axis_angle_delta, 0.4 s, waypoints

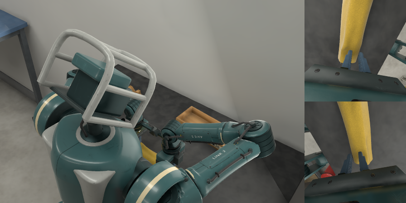R 306 -27 49, 0 1 -100, 100 7 0, 20. L 294 149 49, 0 1 -100, -100 -6 0, 20. Base. Camera -311 -545 1050, 55 54 -64, 71 -71 1

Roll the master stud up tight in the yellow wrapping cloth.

right position: 0.3 0.0 -0.3; rotation: -0.93 0.23 0.29 0.3
left position: 0.3 0.1 -0.3; rotation: 0.20 0.96 -0.18 0.3
base: 0.0 0.0 0.0
